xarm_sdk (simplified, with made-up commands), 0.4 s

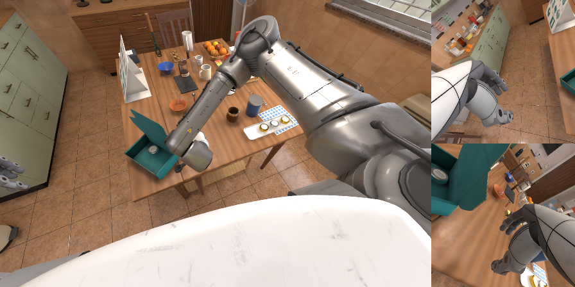R 454 -38 171, 14 -25 -96, 99 10 11, 66, tips 12 10 134, 26 92 135, 6 92 136, -11 44 72. L 361 440 387, 0 -1 -100, -77 -64 1, 43, tips 14 -21 134, 25 -80 135, 7 -80 135, -11 -81 132. Base. Head -15 58. Camera 121 -14 746, 51 -14 -85, -26 -97 0
right.set_servo_cartesian([453.6, -37.5, 171.0, 173.3, 15.0, 94.2])
right.set_gripper_position(541)
right.move_thumb(11.9, 9.7, 133.6)
right.move_index(25.6, 91.6, 135.2)
right.move_middle(6.5, 92.2, 135.7)
right.move_ring(-10.8, 43.6, 71.7)
left.set_servo_cartesian([361.2, 440.2, 386.9, 179.7, -0.4, -50.3])
left.set_gripper_position(353)
left.move_thumb(13.7, -21.1, 133.9)
left.move_index(25.0, -80.4, 135.4)
left.move_middle(6.5, -80.4, 135.1)
left.move_ring(-11.1, -81.4, 131.6)
base.move(0.0, 0.0, 0.0)
head.move(-14.9, 58.2)

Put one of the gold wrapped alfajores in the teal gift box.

right.set_servo_cartesian([501.0, -144.1, 163.7, 173.3, 13.1, 83.7])
right.set_gripper_position(542)
right.move_thumb(12.3, 9.1, 133.7)
right.move_index(25.7, 92.3, 135.2)
right.move_middle(6.5, 92.3, 135.7)
right.move_ring(-10.8, 43.6, 71.3)
left.set_servo_cartesian([361.2, 439.9, 387.1, 179.8, -0.3, -50.3])
left.set_gripper_position(354)
left.move_thumb(13.7, -21.0, 133.9)
left.move_index(25.0, -80.9, 135.3)
left.move_middle(6.4, -80.9, 134.9)
left.move_ring(-11.1, -81.3, 131.5)
base.move(0.1, -0.2, 0.0)
